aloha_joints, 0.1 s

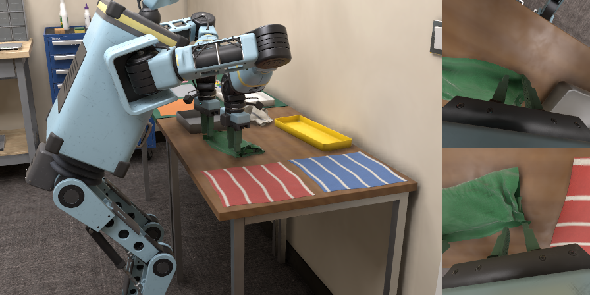R joints 135 26 -123 127 -93 60 -96, 361 -108 817, -2 0 -100, 22 -98 -1, 28. L joints 129 21 -116 131 -98 66 -57, 321 69 819, 0 -1 -100, -22 97 -1, 31. Torso joints 378. Base. Camera -146 -1612 1381, 28 90 -34, 95 -30 -1
[2.252, 0.366, -2.026, 2.291, -1.718, 1.160, -0.998, 0.28, 2.358, 0.459, -2.154, 2.221, -1.624, 1.053, -1.667, 0.26, 0.378, 0.000, 0.000, 0.000]

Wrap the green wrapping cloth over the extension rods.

[2.214, 0.323, -2.040, 2.268, -1.760, 1.158, -0.961, 0.25, 2.326, 0.431, -2.168, 2.214, -1.671, 1.047, -1.626, 0.26, 0.378, 0.000, 0.000, 0.000]
